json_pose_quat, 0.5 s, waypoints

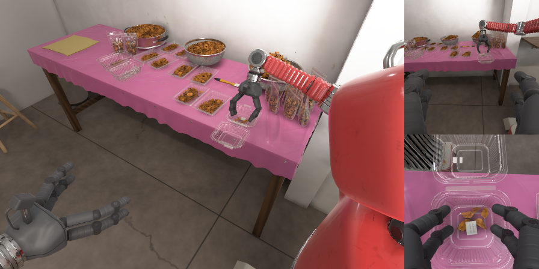R 479 -531 787, -2 44 -90, 100 6 1, 64, tips 18 -40 147, 18 40 147, -18 39 146, -18 -38 146. L 533 116 1008, 9 -96 -27, -99 -6 -11, 126, tips 18 74 147, 18 -74 147, -18 -74 147, -18 74 147. Camera 209 220 1414, 39 -61 -69, -84 -54 0
{"right": {"position": [0.479, -0.531, 0.787], "rotation": [0.160, -0.668, -0.709, -0.157], "gripper": 0.064, "thumb": [0.018, -0.040, 0.147], "index": [0.018, 0.040, 0.147], "middle": [-0.018, 0.039, 0.146], "ring": [-0.018, -0.038, 0.146]}, "left": {"position": [0.533, 0.116, 1.008], "rotation": [0.381, 0.559, -0.570, 0.467], "gripper": 0.126, "thumb": [0.018, 0.074, 0.147], "index": [0.018, -0.074, 0.147], "middle": [-0.018, -0.074, 0.147], "ring": [-0.018, 0.074, 0.147]}}

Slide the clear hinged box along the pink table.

{"right": {"position": [0.471, -0.531, 0.785], "rotation": [0.152, -0.726, -0.648, -0.172], "index": [0.018, 0.039, 0.147], "middle": [-0.018, 0.043, 0.147], "ring": [-0.018, -0.043, 0.147]}}
